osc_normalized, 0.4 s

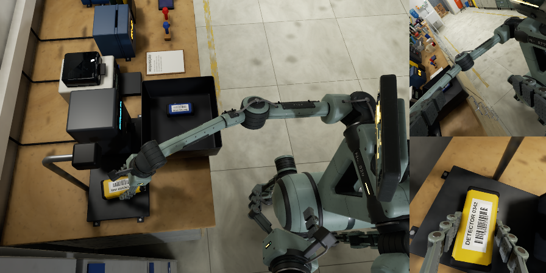R 859 -50 41, 54 8 -84, 14 -99 0, 59. L 436 89 330, -22 -81 -54, -87 41 -27, 116. Camera 621 199 960, -4 -40 -92, -100 9 1

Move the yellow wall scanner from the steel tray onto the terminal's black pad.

[0.018, 0.000, -0.014, 0.000, 0.000, 0.000, 0.17, 0.000, 0.001, 0.000, 0.000, 0.000, 0.000, -1.00]
